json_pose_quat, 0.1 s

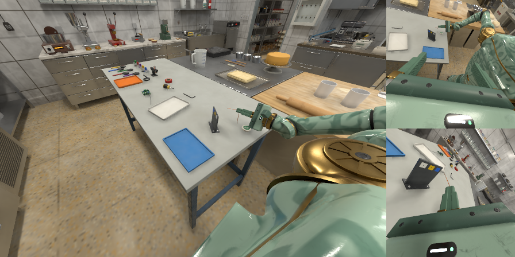R 386 -572 116, 99 5 -11, 12 -52 84, 0. L 442 56 451, -26 -83 -50, -96 28 5, 110. Camera 139 -56 473, 56 -50 -67, -67 -75 0
{"right": {"position": [0.386, -0.572, 0.116], "rotation": [0.308, 0.643, 0.379, 0.589], "gripper": 0.000}, "left": {"position": [0.442, 0.056, 0.451], "rotation": [0.412, 0.530, -0.684, 0.285], "gripper": 0.110}}

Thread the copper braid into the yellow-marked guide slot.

{"right": {"position": [0.388, -0.571, 0.116], "rotation": [0.313, 0.632, 0.389, 0.592], "gripper": 0.002}}
